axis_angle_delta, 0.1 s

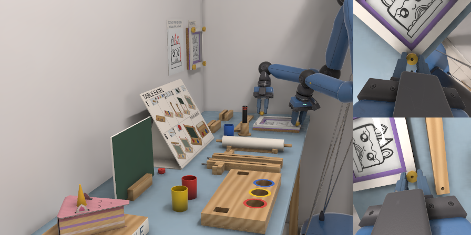R 463 -213 53, 1 37 -93, 100 -4 0, 24. L 275 -21 53, 19 -32 -93, -85 -53 0, 26. Base. Camera 144 1917 505, 34 -92 -22, -94 -34 -3

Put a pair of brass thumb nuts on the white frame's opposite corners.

right position: 0.0 0.0 -0.3; gripper: 3.9
left position: 0.0 0.0 -0.4; gripper: 4.0
base: 0.0 0.0 0.0
